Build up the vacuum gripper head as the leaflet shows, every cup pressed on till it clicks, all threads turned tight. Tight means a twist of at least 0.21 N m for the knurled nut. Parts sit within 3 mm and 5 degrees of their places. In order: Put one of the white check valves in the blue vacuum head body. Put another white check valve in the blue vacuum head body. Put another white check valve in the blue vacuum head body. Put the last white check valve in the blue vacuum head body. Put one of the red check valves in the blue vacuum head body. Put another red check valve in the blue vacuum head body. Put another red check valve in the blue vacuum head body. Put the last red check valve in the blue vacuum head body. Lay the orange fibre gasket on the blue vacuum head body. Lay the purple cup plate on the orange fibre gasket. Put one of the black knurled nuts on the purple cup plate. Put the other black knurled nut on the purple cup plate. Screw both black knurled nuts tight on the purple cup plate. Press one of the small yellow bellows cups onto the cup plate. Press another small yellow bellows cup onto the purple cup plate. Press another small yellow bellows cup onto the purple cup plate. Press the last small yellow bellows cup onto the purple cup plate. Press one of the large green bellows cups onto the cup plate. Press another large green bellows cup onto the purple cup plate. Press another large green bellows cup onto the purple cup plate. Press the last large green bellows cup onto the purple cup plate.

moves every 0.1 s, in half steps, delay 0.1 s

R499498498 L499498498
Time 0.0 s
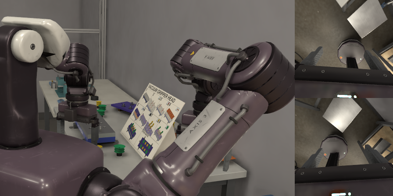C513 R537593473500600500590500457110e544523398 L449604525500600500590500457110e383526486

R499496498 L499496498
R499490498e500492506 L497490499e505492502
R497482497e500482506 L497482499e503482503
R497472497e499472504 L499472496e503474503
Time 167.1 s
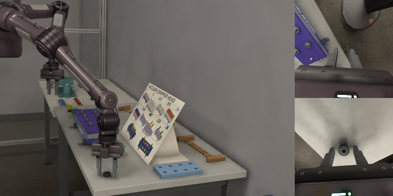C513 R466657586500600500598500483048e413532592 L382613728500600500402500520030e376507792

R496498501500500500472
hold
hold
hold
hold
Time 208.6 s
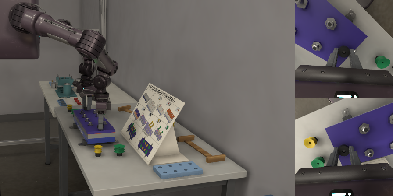C513 R451636668499600500500500600027e446533602 L423636746500600500427500569029e379532796

R498498501499608498500 L490498495499610503500
R498498501499608498500e496516501 L490498495499610503500e518476491
R498498501499608498500 L490498495499610503500e522476490
R498498501500606500500 L489500498501608502500e520476491
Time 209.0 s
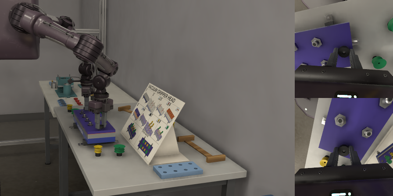C513 R451636668500600501574500567027e444537600 L423636745501600500503500600029e382527795

R498498501500606500500 L489500498501608502500e521476488
R498498501500608500500 L489500500501608504500
R498498501498608501500 L489500500501608504500
R498498501498608501500 L490500501501608502500e512490492
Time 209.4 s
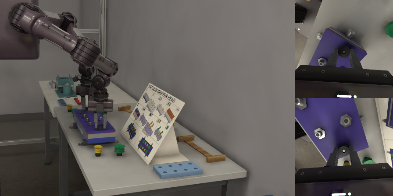C513 R451636668500600501600500491027e442541598 L423636745500600500575500566029e386522793

R499498503500608500500 L492500501501610502500e507496495
R499498503500608500500 L492500503503610501500e503504497
R498500501500608500500 L492500503502608499500e505496496
R498498501500582500500 L494500502500584500500e509486495
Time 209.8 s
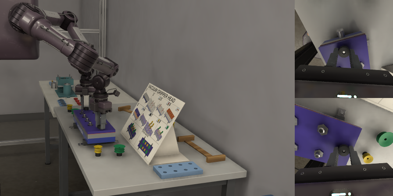C513 R451636668501600500560500420027e440544598 L422636745500600500599500489029e387520792

R500498500500538500500 L494498502500540500500
hold
hold
R498498501 L498498501
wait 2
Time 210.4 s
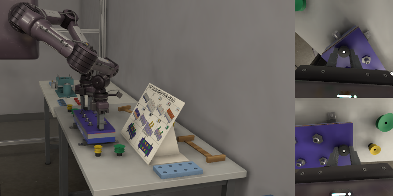C513 R451636668501600500536500407027e439546598 L422636745501600500592500462029e388518792

hold
R498498501500500500500
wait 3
R498498501500500500511 L498498501500500500510
L498498501500500500509
hold
hold
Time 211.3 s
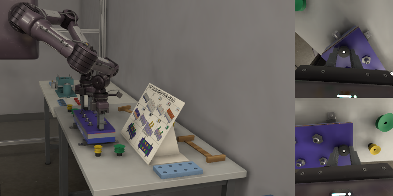C513 R451636668501600499536499407028e440546599 L422636745501600500592500462038e388519792

L497500499
R497500499502470499500 L497500499500472500500
R499500498502426499500 L496498499500428500500
R499498498500400500500 L496498501500400500500
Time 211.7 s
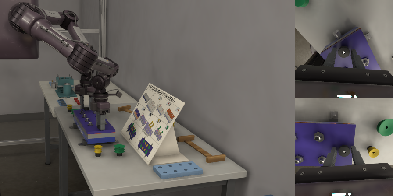C513 R451636668501600500552500415038e440546598 L422636745500600500597500478038e388519792

R498498501500394500500 L496500501500394500500
R496500501500394500500e513482508 L498500501500392500500
R497498499500392500500 L497500499500392500500
R497498499500392500500 L497500499500392500500
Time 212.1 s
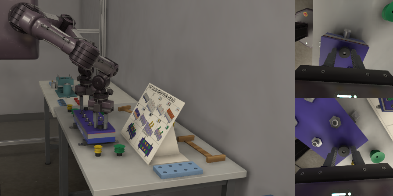C513 R451636668500600501598500479038e441542598 L422636745500600500583500556038e384525794

R497498499500392500500 L498498501500392500500e492518501
R498498501500392500500 L497498499500392500500
R498498501500392500500 L497498499500394500500
R497500499500392500500e512480510 L497500499500394500500
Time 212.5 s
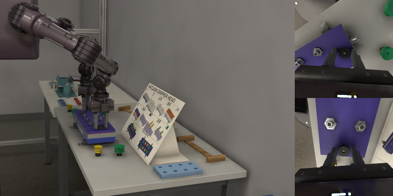C513 R451636668499600500581500559038e443539600 L422636745499600500514500599038e381530795

R497498499500394500500 L498500501500392500500
R499498498502394499500 L498498501500392500500
R497498499502392499500 L497498499500392500500
R497498499499392498500 L497500499500392500500e495514498
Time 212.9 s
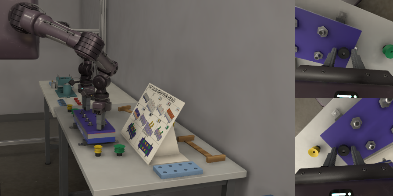C513 R451636668499600500512500599038e446535601 L422636745500600499436500577038e377535796

R498498501499392498500 L497500499500394500500
R497500499500392500500e512478515 L500498500500394500500
R497498499500394500500 L497498499501392502500
R498498501500394500500 L497498499500392500500
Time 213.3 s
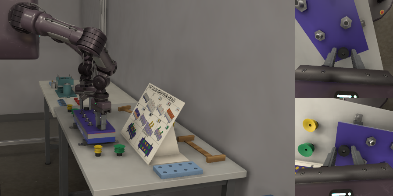C513 R451636668500600499434500575038e448531603 L422636745500600499400500506038e375538796

R498498501500392500500 L499500498500392500500
R499498498500392500500 L497500499500392500500
R497498499501392502500e510476516 L497498499500392500500
R497498499500394500500 L497498499500394500500e496512495
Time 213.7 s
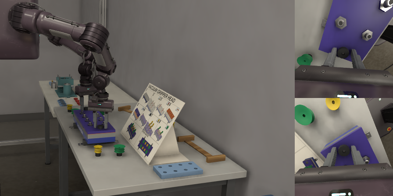C513 R451636668500600499400500502038e449527606 L422636745500600499429500430038e372543795

R500498500500392500500 L498498501500394500500e506498498
R500500500500392500500 L498500501500392500500
R497500499500394500500 L499498498500392500500e501508496
R496498499500422500500 L497498499500422500500
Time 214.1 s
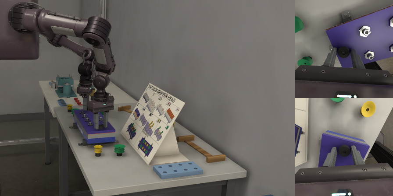C513 R451636668500600499431500428038e451521609 L422636745501600500504500400038e371545795

R497498499500466500500 L497498499500466500500
R499498496500492500500 L497500499
R499498498500500500462 L499500498500500500462
hold
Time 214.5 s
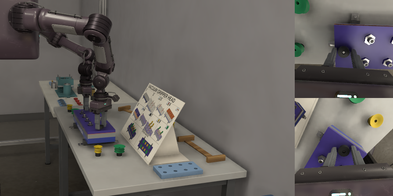C513 R451636668501600500452500413038e452519611 L422636745500600500529500404038e371546794

L497498499
hold
hold
hold
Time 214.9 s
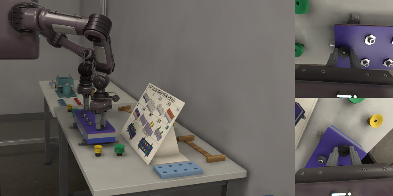C513 R451636668500600499451499413028e452519611 L422636745500600500529500404029e371546794

hold
hold
R498498501502544499500 L499498498500546500500
R498498501502590499500 L499498496500590500500
R498498501500604500500 L499498496500602500500
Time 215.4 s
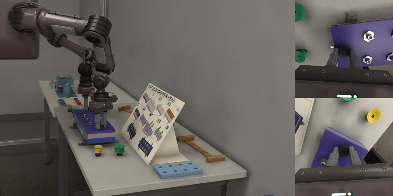C513 R451636668500600499432500427027e452520610 L422636745500600500505500400029e371545794

R498498501500604500500 L499498496500606500500e515482501
R498498501500604500500 L499498496500606500500
R498498501500604500500e495518491 L498498494500606500500
R498500501502604499500 L498498494500606500500
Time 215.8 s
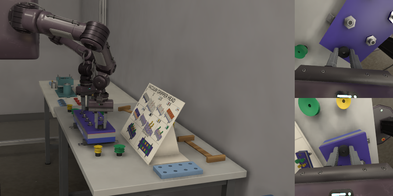C513 R451636668500600499400500498027e450525606 L422636746500600500432500427029e373542795

R498500501500606500500 L498498494500606500500e516482498
R500500500500606500500 L496498495500606500500
R500500500499604498500 L495498493500606500500
R500500500499604498500 L495498493500606500500e518478498
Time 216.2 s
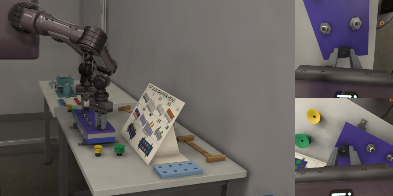C513 R451636668499600499430500571027e448530604 L422636746500600500400500498029e376538796

R500500500499604498500 L495498493498606501500
R500500500499606498500e495514498 L494498494498606501500
R500500500499606498500 L494498494498606501500
R500500500499604498500 L494498494499606503500
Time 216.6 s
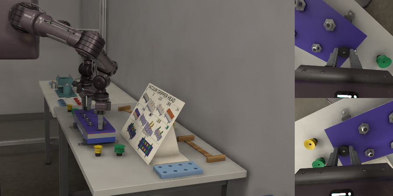C513 R451636668499600500503500600027e446534601 L423636746500600500430500571029e379533795

R500500500499604498500 L494498494501606502500
R500500500500604500500 L492498496501606502500
R500500500500606500500 L492498496501606502500e521474493
R500500500500606500500 L492498496501606502500
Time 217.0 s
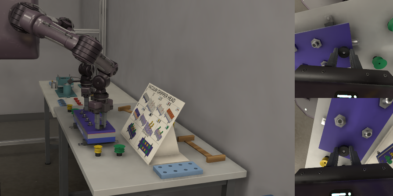C513 R451636668500600501574500567027e444538599 L423636745500600500503500600029e381529795

R500500500500604500500e497512503 L495498498501606502500
R500500500500606500500 L497498497500606500500
R500500500500608500500 L497498497500608500500
R499500498500608500500 L496498495501608502500e524472485
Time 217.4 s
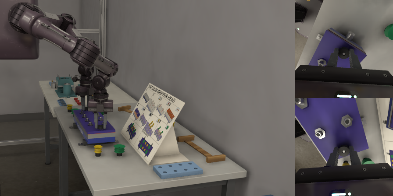C513 R451636668500600501600500494027e442541599 L422636746500600500574499568027e385524794

R497498499500482500500 L497498499500482500500
hold
hold
hold
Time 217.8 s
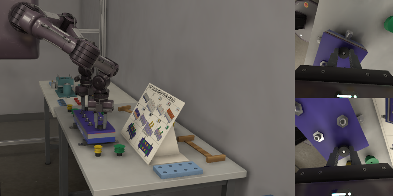C513 R451636668500600500600500491027e442542599 L422636746500600501576499564027e386523793

hold
R499498496500528500500 L497498499500524500500
R499498496499556498500 L497498499498554501500
R497498499499570498500 L497498499498570501500
R498500501500566500500 L497498499500568500500
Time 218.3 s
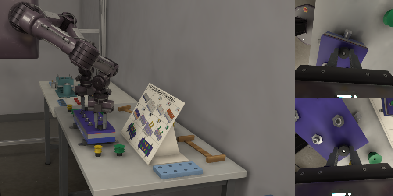C513 R451636668500600500596500472029e441543598 L422636746500600500586500550027e386522793

R498500501500542500500 L497500499500544500500
R497500499500516500500
hold
hold
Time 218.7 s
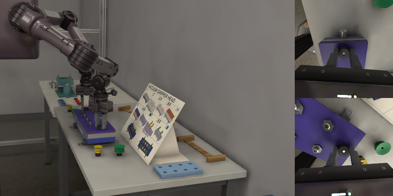C513 R451636668501600500583499444029e440545598 L422636746500600500598500521029e387520792

hold
R497500499500502500511 L497498499500504500511
hold
hold
hold
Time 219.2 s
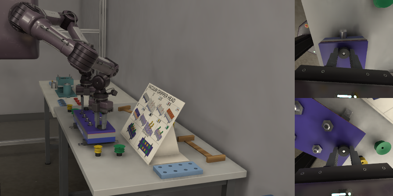C513 R451636668501600500583500444029e440545598 L422636746500600500598500520036e387520792

hold
L498500501
R498486501e510486505 L498488501
R498462501e518468504 L498464501
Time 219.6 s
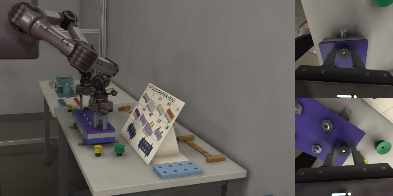C513 R451636668500600500582500443040e440545598 L422636746500600500598500520040e387520792

R499454490500498500500e515460495 L491450499500496500500
R497462473500496500500e506460481 L478450499500492500500
R497482450500492500516e494464464 L460464500500486500500
R498504429500488500500 L437484497500478500500
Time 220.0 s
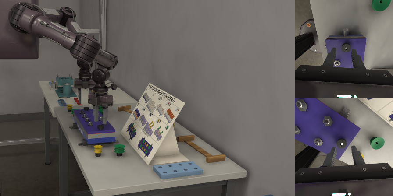C513 R451628664501600500584500445040e442537596 L419626746500600499597500524040e384515795

R498522416500486500500 L422506496500472500500
R496530412500486500500 L414522497500470500500
R498534422500486500500 L413530499500470500500e449538525
R500536441500490500500 L413534499500468500500e446542521
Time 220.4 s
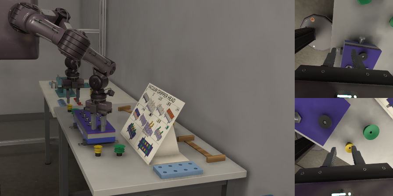C513 R451633646501600500589500455040e435532582 L402628745500600500590500544040e375517800

R499528462500494500500 L419532499500470500500e448538516
R498512484 L432526501500476500500e448534514
L453518500500484500500e463524509
L478506499
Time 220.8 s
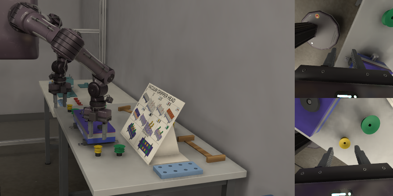C513 R451638639500600500591500458056e431531577 L386635745500600500579500562040e363526804

hold
L500500500500500500500
hold
R498512501
